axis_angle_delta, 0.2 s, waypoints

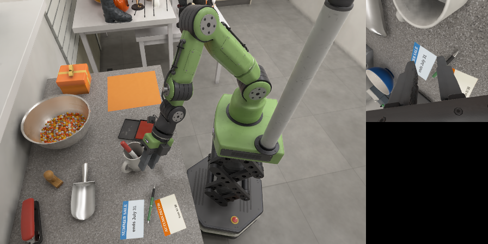R 357 305 116, 34 46 -82, -60 -56 -57, 30. Camera 176 673 834, 9 -62 -78, -99 -16 0

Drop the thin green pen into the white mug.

position: -0.8 1.0 -1.4; rotation: 0.42 0.77 -0.49 10.2
